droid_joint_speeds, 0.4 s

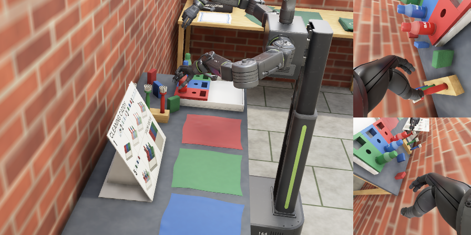R joints 91 76 -79 95 109 -62 -63, 545 -364 272, 40 -13 -91, 32 95 0, 50, tips 12 8 104, 20 70 106, 6 71 105, -8 34 55, -18 32 50. L joints 96 66 -110 132 29 -50 18, 507 200 173, 59 34 -73, -50 86 0, 50, tips 13 -8 105, 20 -70 105, 6 -71 106, -8 -34 55, -18 -33 50. Torso joints 758. Base. Camera 292 1920 996, 11 -86 -50, -99 -15 4

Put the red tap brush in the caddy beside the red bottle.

[0.00, 0.00, 0.00, 0.00, 0.00, 0.00, 0.00, 0.37, 0.000, 0.000, 0.000, 0.000, 0.000, 0.000, 0.000, 0.000, 0.000, 0.000, 0.000, 0.000, 0.000, 0.000, 0.000, -0.33, -0.01, -0.03, -0.10, -0.73, 0.02, 0.20, 0.37, 0.000, 0.000, 0.000, 0.000, 0.000, 0.000, 0.000, 0.000, 0.000, 0.000, 0.000, 0.000, 0.000, 0.000, 0.000, 0.000, 0.000, 0.000, 0.000]
